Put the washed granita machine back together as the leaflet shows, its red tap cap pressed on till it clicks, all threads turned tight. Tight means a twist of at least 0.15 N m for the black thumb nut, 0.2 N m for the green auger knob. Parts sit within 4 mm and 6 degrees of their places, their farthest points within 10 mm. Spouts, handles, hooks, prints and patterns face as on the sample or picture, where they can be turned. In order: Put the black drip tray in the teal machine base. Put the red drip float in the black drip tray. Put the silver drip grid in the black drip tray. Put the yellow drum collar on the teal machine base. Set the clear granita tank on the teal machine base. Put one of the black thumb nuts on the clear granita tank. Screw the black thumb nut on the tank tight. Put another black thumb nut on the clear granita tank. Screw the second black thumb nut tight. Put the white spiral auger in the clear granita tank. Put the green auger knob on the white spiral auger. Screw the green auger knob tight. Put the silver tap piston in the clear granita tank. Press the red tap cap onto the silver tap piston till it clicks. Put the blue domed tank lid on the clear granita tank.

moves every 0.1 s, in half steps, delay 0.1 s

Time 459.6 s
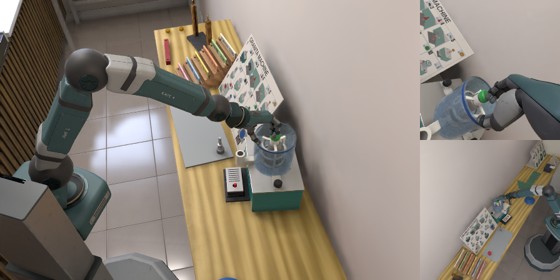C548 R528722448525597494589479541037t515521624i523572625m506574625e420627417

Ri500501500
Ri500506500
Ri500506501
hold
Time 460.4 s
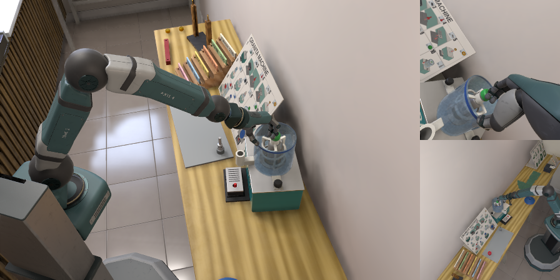C548 R526723448524597494589481541038t515520624i524573625m506573625e420627417

R494480501486488504500m500495500
R500472511469470509500t500504500i500496500m500496500
R502472514452452514500t500501500i500499500m500499500
R500478515442438518500t500506499i500497500m500497499
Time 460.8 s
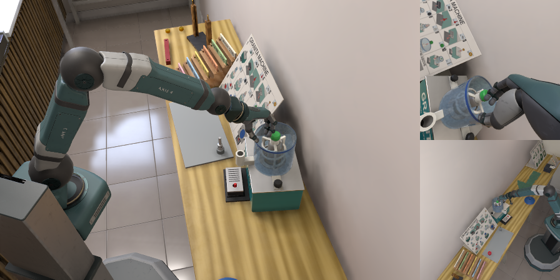C548 R525718448522596482583492556027t515526624i524568625m506567625e418625417

R497484514443432520500t500501500i500499500m500499500
R495492513446426521500t500506499i499497499m500496499
R494498511448422522500t500501500i500499500m500499500
R492504506451418523500t500506498i500497499m500497499
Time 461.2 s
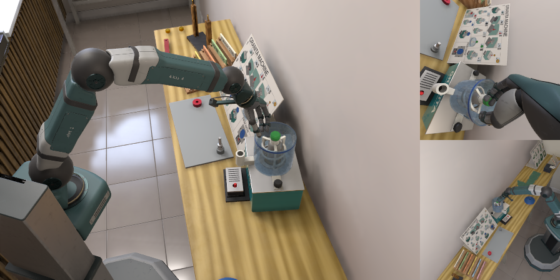C548 R524715449525586456544530584021t515530624i523565625m506565625e422629420

R490506502456416525500t500497501i500501501m500501501
R489510500460412528500
R490516498465412530500m500502501
R493524494472412531500
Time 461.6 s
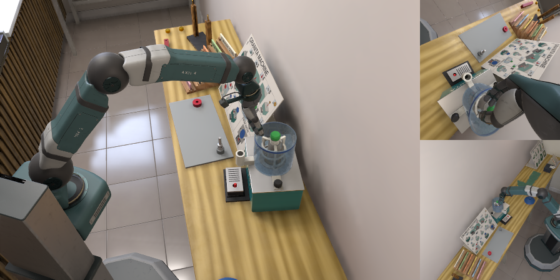C548 R523716450540577451484559579022t515529624i523566626m506565625e428635424

R494530492478416531500t500505500i500494500m500495500
R497530493486440523500
R498526496493468514500t500506500i500494500m500495500
R500516500498490505500t500505500i500494500m500494500
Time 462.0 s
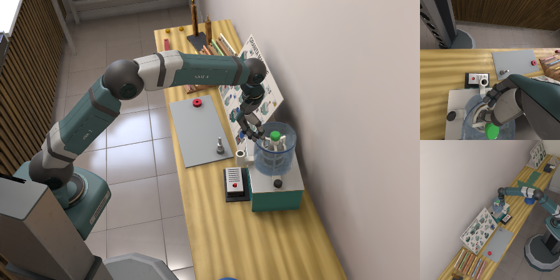C548 R522722449548579463439561551013t515532624i523560625m506560625e435642427

R502512499499508503500t500504500i501496500m500496501
R508510503500540500500t500505500i501496500m500497501
R516508506500572500500t500505500i501496500m500496501
R525508509501598497500t500505500i500496500m500496500
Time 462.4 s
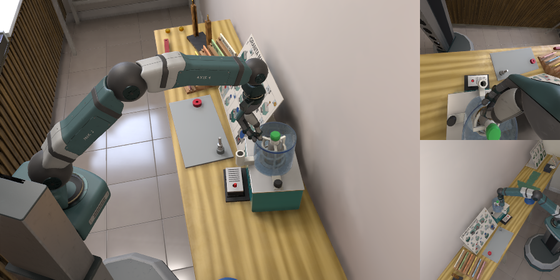C548 R521723450541580456446560559002t516537625i524554625m506553625e437645428

R529508507499612498500t500505500
R524502505499616498500t500504499
R522500501501618497500t500509497i499497499m500496498
R524502496502618495500
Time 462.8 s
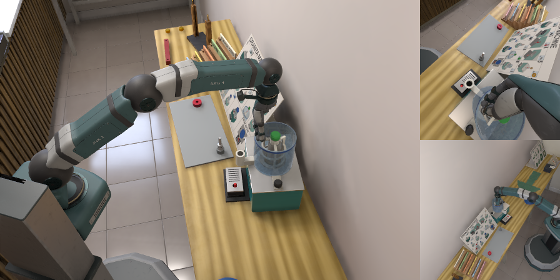C548 R525724450498580440502560580000t516541625i524551625m507551625e445656429

R522500491504616494500t500504498i499498499m500498499
R518498486505614496500t500503499
R519498479505616496500
R523508473503618501500
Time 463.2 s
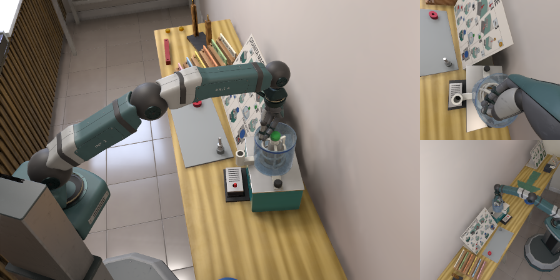C548 R526722450458582461562558553000t516541624i523550625m507548624e449661427

R520514470502618506500
R507510475501618506500m500502501
R498500479500616504500i500499500
R492498477500616504500
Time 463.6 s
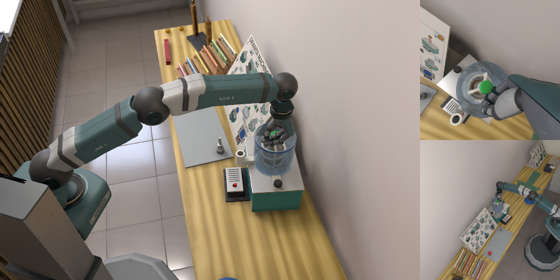C548 R529724446441581508580559490000t515541624i523551625m507550625e450660422

R489500479501616502500
R484500483500616500500
R481500486500616500500
R477504486500616500500
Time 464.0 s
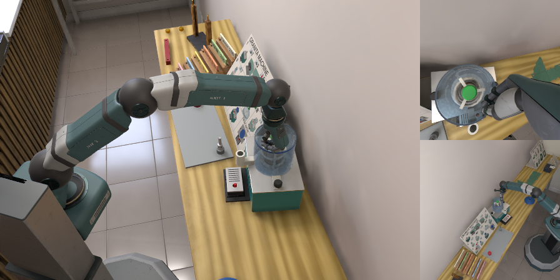C548 R527723444470580552540560431000t516541624i524550625m507548624e442647418

R477504492500614500500
R477502501500608500500
R480500504500596500500
R488500503500560500500
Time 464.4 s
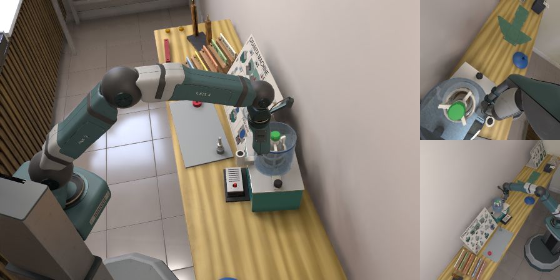C548 R524724443511580559487560421000t515541624i524550625m507549625e436640417

R496500502501524502500
Rm499500500
hold
Rt500503499
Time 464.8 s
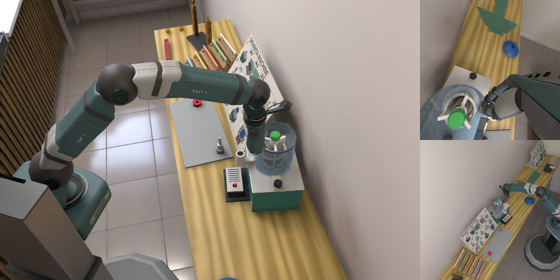C548 R524724443521580557473560425000t515541624i524550625m506549625e434638418

R499498498t500499499i500503500m500504500
R499496498t500491500i501509500m501512501
R497496499500500500500t500485500i501512500m501517501
Ri500517501m501516501
R500500500i500517501m500514500
